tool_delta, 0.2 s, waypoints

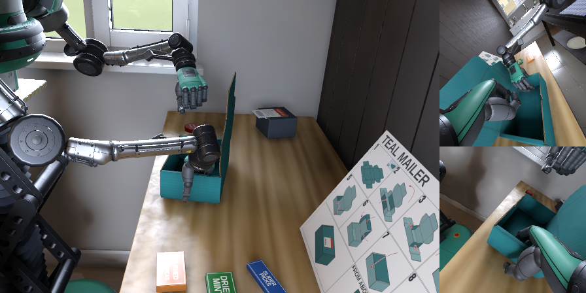R -58 554 884, -17 98 0, 0 0 100, 36, tips 15 22 124, 21 73 125, 4 73 125, -13 73 121, -28 76 109. L -69 415 1067, 8 98 -19, -32 21 93, 0, tips 35 -65 102, 20 -42 64, 5 -40 64, -10 -38 59, -22 -38 54. Base. Camera 1419, 2 43 90, 100 -5 0

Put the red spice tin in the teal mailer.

R500500500500500501502t500499500i500500500m500500500r500500500l500500500 Lt500500500i500501500m500499499r500500500l500500500
